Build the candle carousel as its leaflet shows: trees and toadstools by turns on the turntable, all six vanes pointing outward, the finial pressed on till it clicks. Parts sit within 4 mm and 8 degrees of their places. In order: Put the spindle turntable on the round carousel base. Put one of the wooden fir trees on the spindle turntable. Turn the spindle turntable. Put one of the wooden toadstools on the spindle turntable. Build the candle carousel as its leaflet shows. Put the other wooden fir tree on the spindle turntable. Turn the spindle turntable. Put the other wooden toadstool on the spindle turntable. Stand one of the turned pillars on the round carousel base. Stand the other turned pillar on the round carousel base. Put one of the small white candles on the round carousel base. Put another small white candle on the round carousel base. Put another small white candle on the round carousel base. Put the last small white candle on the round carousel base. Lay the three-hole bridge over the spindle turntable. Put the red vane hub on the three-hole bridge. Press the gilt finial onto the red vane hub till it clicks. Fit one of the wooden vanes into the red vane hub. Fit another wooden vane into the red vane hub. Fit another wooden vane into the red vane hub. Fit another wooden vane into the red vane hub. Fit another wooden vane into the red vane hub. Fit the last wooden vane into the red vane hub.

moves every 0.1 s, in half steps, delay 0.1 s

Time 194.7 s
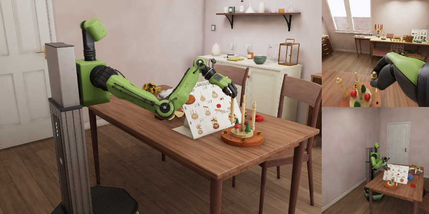C517 R589607627552584517546490412013t515532624i523561625m506560625r490543556e504619617

R493560481498510502500
R495548491500506502500
R497536496
R498518498500502500500
hold
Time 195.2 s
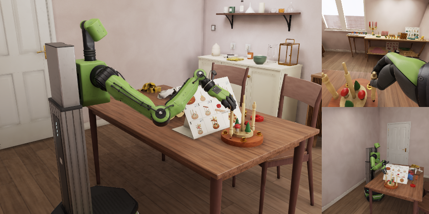C517 R588621623552584513540490409013t515532624i523561625m506560625r490543556e499626611

hold
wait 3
R498502500
R498504500500502502500
R498506500
R498506502
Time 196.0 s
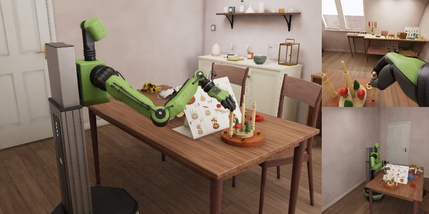C517 R587621623552585513539490408013t515532624i523561625m506560625r490543556e498626611

R498508502
R500506500
R500508500
R500508500
R500508502
